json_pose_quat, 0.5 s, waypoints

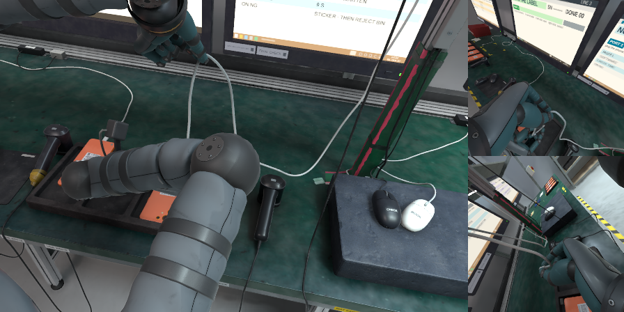R 491 -9 983, 98 13 -16, 8 -95 -29, 0, tips 15 39 124, 16 56 125, 6 44 72, -10 40 64, -21 39 57. L 492 -9 1180, 59 -28 -76, -28 -95 14, 0, tips 15 -38 125, 16 -53 126, 7 -45 63, -10 -43 56, -22 -42 51. Camera 70 -272 1409, 69 29 -66, 45 -89 8
{"right": {"position": [0.491, -0.009, 0.983], "rotation": [0.138, -0.758, 0.064, -0.635], "gripper": 0.000, "thumb": [0.015, 0.039, 0.124], "index": [0.016, 0.056, 0.125], "middle": [0.006, 0.044, 0.072], "ring": [-0.010, 0.040, 0.064], "little": [-0.021, 0.039, 0.057]}, "left": {"position": [0.492, -0.009, 1.180], "rotation": [0.112, 0.931, -0.110, 0.330], "gripper": 0.000, "thumb": [0.015, -0.038, 0.125], "index": [0.016, -0.053, 0.126], "middle": [0.007, -0.045, 0.063], "ring": [-0.010, -0.043, 0.056], "little": [-0.022, -0.042, 0.051]}}

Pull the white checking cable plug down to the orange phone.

{"right": {"position": [0.491, -0.008, 0.983], "thumb": [0.016, 0.048, 0.121], "index": [0.018, 0.047, 0.122], "middle": [0.006, 0.044, 0.066], "ring": [-0.010, 0.040, 0.058], "little": [-0.021, 0.040, 0.053]}, "left": {"thumb": [0.016, -0.054, 0.120], "index": [0.019, -0.038, 0.121], "ring": [-0.010, -0.042, 0.056], "little": [-0.021, -0.041, 0.051]}}
